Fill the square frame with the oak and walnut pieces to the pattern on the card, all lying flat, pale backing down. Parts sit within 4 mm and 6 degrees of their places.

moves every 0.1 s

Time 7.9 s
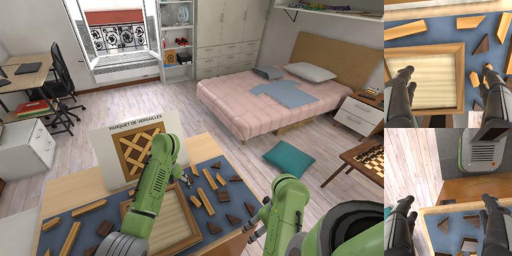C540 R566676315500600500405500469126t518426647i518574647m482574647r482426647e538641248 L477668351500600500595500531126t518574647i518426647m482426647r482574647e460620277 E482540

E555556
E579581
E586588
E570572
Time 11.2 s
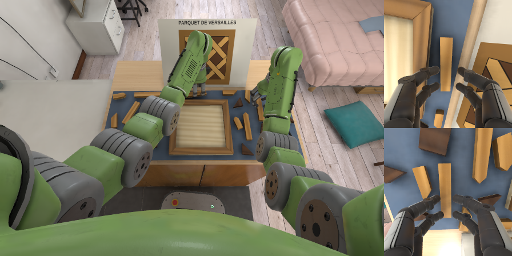C564 R578673364500600500400500502026t518477646i518519645m482519645r482481645e560627290 L505673382500600500485500599034t518525647i518475647m482475647r482525647e475612310 E505564

R500499498 L499498498
Rt500499500 L498498498
hold
hold
hold
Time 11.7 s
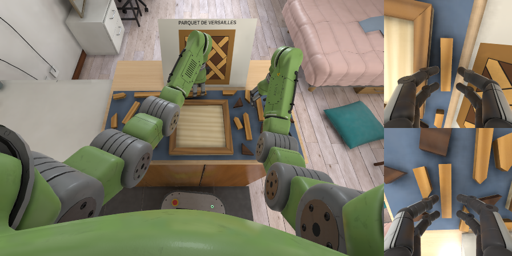C564 R578673363500600500400500502034t518475647i518525647m482525647r482475647e560627290 L505673382500600500485500599034t518525647i518475647m482475647r482525647e475612310 E505564

L500502498
L501505497
L501507497
L500507498
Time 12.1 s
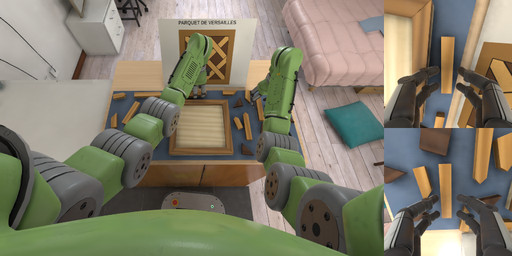C564 R578673363500600500400500502034t518475647i518525647m482525647r482475647e560627290 L505676382500600500485500599034t518525647i518475647m482475647r482525647e475612310 E505564

L499506499
L499505499
hold
L499500498
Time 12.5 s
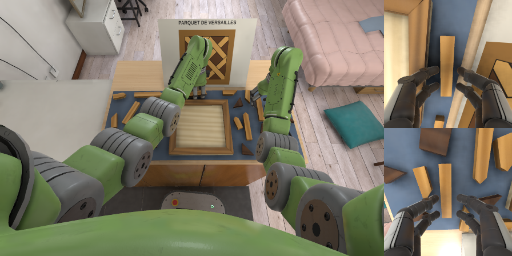C564 R578673363500600500400500502034t518475647i518525647m482525647r482475647e560627290 L505677382500600500485500599034t518525647i518475647m482475647r482525647e475613310 E505564

hold
hold
Lt500497500i500503500m500503500r500497500
Lt500495500i500505500m500505500r500495500
Lt500495500i500505500m500505500r500495500
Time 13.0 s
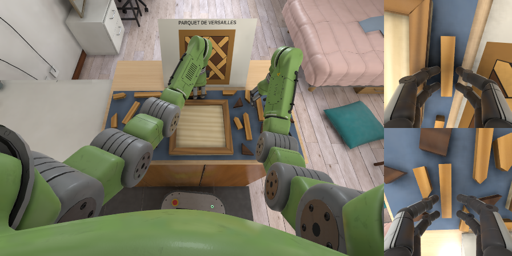C564 R578673363500600500400500502034t518475647i518525647m482525647r482475647e560627290 L505678382500600500485500599027t518522647i518478647m482478647r482522647e475613310 E505564

Lt500495500i500505500m500505500r500495500
Lt500495500i500505500m500506500r500495500
Lt500495500i500505500m500506500r500495500
Lt500499499i500502499m500502499r500498499
Lt500496498i500508497m500507497r500493497
Lt500492497i500513495m500512495r500488495
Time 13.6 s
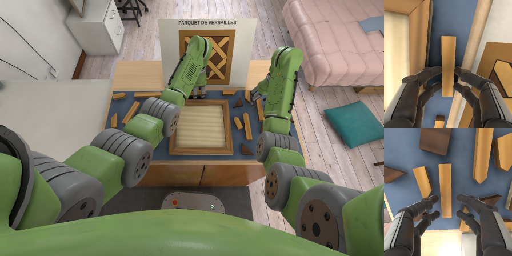C564 R578673363500600500400500502034t518475647i518525647m482525647r482475647e560627290 L505678382500600500485500599021t518518647i518481647m482481647r482519647e475613310 E505564

Lt500490497i500514495m500514495r500486495
L499497499
L499490499
L499483497500501500500
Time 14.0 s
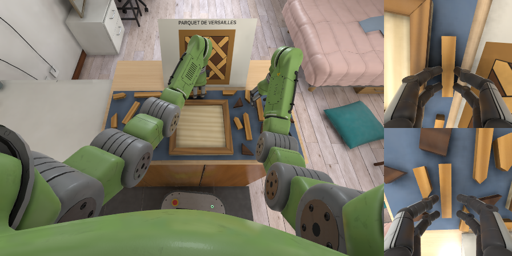C564 R578673363500600500400500502034t518475647i518525647m482525647r482475647e560627290 L505676382500600500485500599019t518517647i518482647m482482646r482518646e475613310 E505564

L498478488500505500500
L497478475500510500500
L494484460499516500500
L493491448499522500500
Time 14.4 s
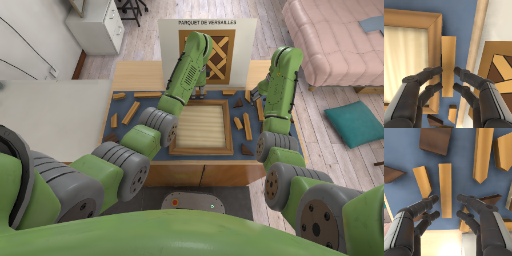C564 R578673363500600500400500502034t518475647i518525647m482525647r482475647e560627289 L504668372500600501499499600019t518517647i518482647m482482646r482518646e473618302 E505564

L492497439499526500500
L492500435499528501500
L492501433499529501500
L492501434498529501500
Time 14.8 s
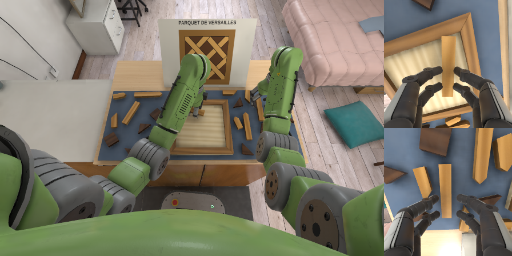C564 R578673364500600500400500502034t518475647i518525647m482525647r482475647e560627290 L501667347500600502538498593019t518517647i518482647m482482646r482518646e466627280 E505564

Re500500501 L492501438498527501500e480500453
Re500501501 L493501445498524500500e481496458
L495504458498518500500
L496507471499513501500
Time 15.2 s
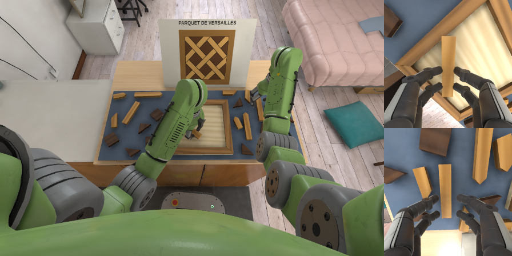C564 R578673364500600500400500502034t518475647i518525647m482525647r482475647e560627291 L498668325501600501566499575019t518517647i518482647m482482646r482518646e458628262 E505564

R500499500 L498506485499507501500
L499503494
hold
hold
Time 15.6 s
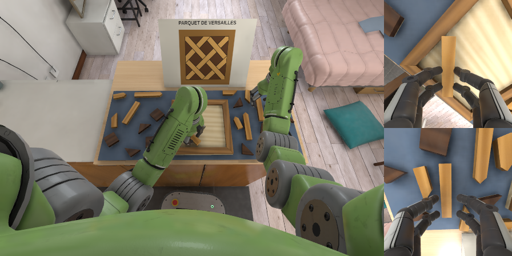C564 R578673364500600500400500502034t518475647i518525647m482525647r482475647e560627290 L498669321500600500571500571019t518517647i518482647m482482646r482518646e456628259 E505564

hold
hold
R500500498 L500501499
R500502498 L500503500
R500503498 L500504500
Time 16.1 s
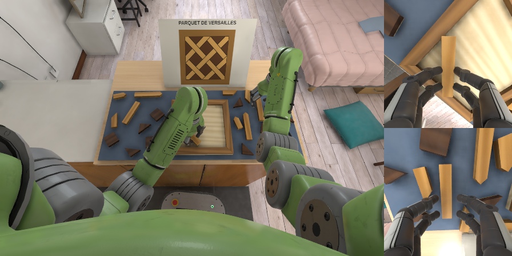C564 R578674364500600500400500502034t518475647i518525647m482525647r482475647e560627290 L498670321500600500571500571019t518517647i518482647m482482646r482518646e456629259 E505564

R500504498 L499505499
R499505498 L499505499
R499505499 L499505499
R499504499 L499505499
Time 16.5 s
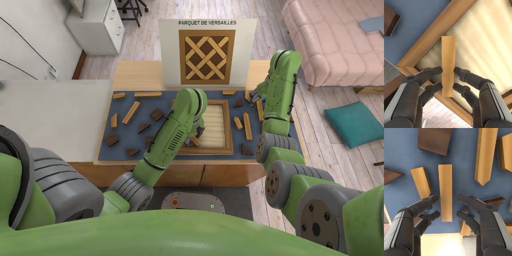C564 R578676363500600500400500502034t518475647i518525647m482525647r482475647e560628290 L498672321500600500571500571019t518517647i518482647m482482646r482518646e456630259 E505564

R500504499 L499505499
R500503499 L499504499
L499503499
L500502499
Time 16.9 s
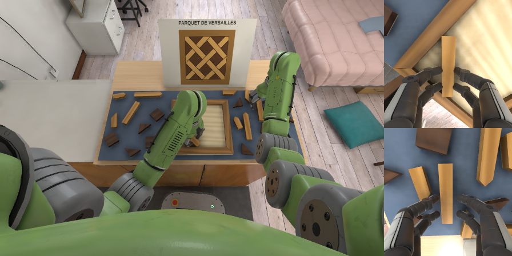C564 R579677363500600500400500502034t518475647i518525647m482525647r482475647e560628289 L498674321500600500571500571019t518517647i518482646m482482646r482518646e456631259 E505564

hold
hold
Rt500502500i500498500m500498500r500502500 L499499499t500492497i500511496m500511496r500490496
Rt500505500i500495500m500495500r500505500 Lt500497499i500504499m500504499r500496499
Rt500505500 L499498499t500501500i500499500m500499500r500501500
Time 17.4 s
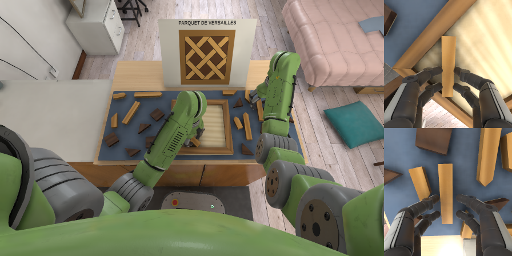C564 R579677363500600500400500502030t518477647i518523647m482523647r482477647e560628289 L498675321500600500571500571020t518518647i518482647m482482647r482518646e456631259 E505564

Rt500505500i500495500m500495500r500505500 L499497499t500501500i500499500m500499500r500501500
Rt500505500i500495500m500495500r500505500 L500492499t500502500i500498500m500498500r500502500
R499499499t500505500i500495500m500495500r500505500 L498486500500499500500t500502500i500498500m500498500r500502500
Rt500501500i500499500m500499500r500501500 L491485503500494500500t500505500i500495500m500495500r500505500
